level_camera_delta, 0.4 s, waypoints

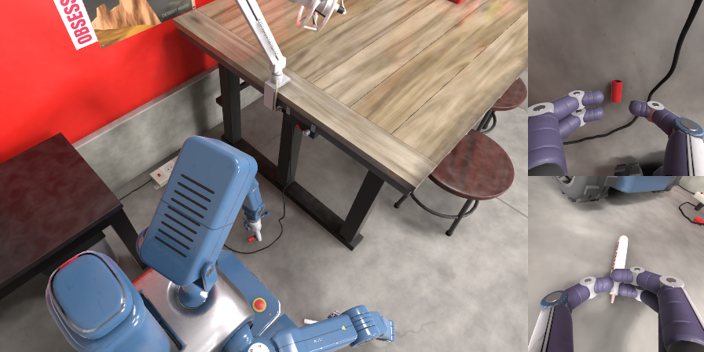R 300 1478 322, -80 57 18, -2 -33 94, 1, tips 0 -12 130, 12 3 128, -12 9 131. L -3 1429 706, 0 100 0, 49 0 -87, 31, tips 0 25 130, 12 -23 131, -12 -23 130. Camera 1491, 3 81 58, 100 -3 0

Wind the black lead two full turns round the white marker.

R526500509500528500499t500504497i500501500m500493496 L500500500500500500499t500500500i500499500m500500500
